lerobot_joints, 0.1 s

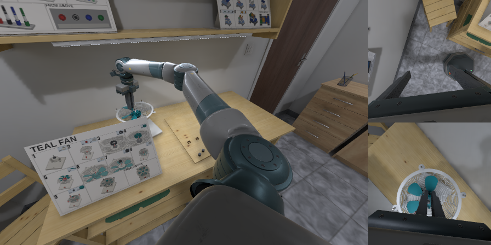R joints 95 45 -93 61 -85 83 7, 769 -432 168, 14 8 -99, 17 -98 -5, 11. L joints 14 116 5 110 121 -98 21, 378 532 386, 0 0 -100, 0 -100 0, 128. Torso joints 670. Base. Head -56 40. Camera 103 -70 605, 43 -63 -64, -83 -56 0
{"right_j1.pos": 94.8, "right_j2.pos": 44.7, "right_j3.pos": -92.9, "right_j4.pos": 61.4, "right_j5.pos": -85.2, "right_j6.pos": 82.6, "right_j7.pos": 6.7, "right_grip.pos": 9, "left_j1.pos": 14.1, "left_j2.pos": 116.1, "left_j3.pos": 5.0, "left_j4.pos": 110.4, "left_j5.pos": 121.2, "left_j6.pos": -98.5, "left_j7.pos": 20.7, "left_grip.pos": 100, "t1.pos": 670.4, "forward.pos": 0.0, "left.pos": 0.0, "turn_left.pos": 0.0, "pan.pos": -55.6, "tilt.pos": 40.0}

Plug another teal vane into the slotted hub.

{"right_j1.pos": 94.6, "right_j2.pos": 44.2, "right_j3.pos": -93.0, "right_j4.pos": 60.3, "right_j5.pos": -84.9, "right_j6.pos": 83.1, "right_j7.pos": 6.2, "right_grip.pos": 0, "left_j1.pos": 14.0, "left_j2.pos": 116.1, "left_j3.pos": 5.0, "left_j4.pos": 110.4, "left_j5.pos": 121.2, "left_j6.pos": -98.5, "left_j7.pos": 20.7, "left_grip.pos": 100, "t1.pos": 670.4, "forward.pos": 0.0, "left.pos": -0.1, "turn_left.pos": 0.0, "pan.pos": -55.6, "tilt.pos": 40.0}
